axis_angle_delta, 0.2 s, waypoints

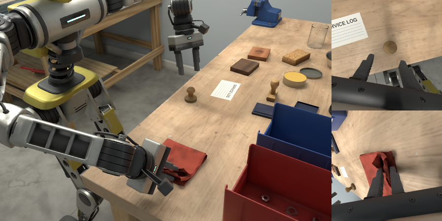R 574 -188 25, 16 66 -74, 1 -75 -67, 16. L 417 182 101, 25 -18 -95, -43 -90 6, 55. Camera 850 -600 569, -46 67 -58, 84 55 -3

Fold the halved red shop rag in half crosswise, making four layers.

right position: 0.0 -0.5 0.4; rotation: -0.65 0.76 -0.01 0.5
left position: 0.0 0.0 0.0
